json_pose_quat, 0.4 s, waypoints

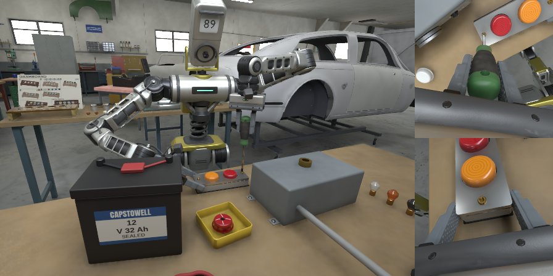R 417 -92 27, -4 84 -54, 100 5 0, 71. L 403 78 205, 2 1 -100, -58 -81 -1, 34. Base. Camera 1065 -221 426, -91 23 -34, 23 97 2
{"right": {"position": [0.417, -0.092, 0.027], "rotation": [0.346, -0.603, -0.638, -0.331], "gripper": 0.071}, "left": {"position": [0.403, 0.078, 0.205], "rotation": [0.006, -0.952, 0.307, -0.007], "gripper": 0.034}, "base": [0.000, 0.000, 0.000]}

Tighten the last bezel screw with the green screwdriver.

{"right": {"position": [0.416, -0.091, 0.027], "rotation": [0.347, -0.604, -0.639, -0.326], "gripper": 0.059}, "left": {"position": [0.404, 0.081, 0.202], "rotation": [0.001, -0.738, 0.675, -0.009], "gripper": 0.001}}
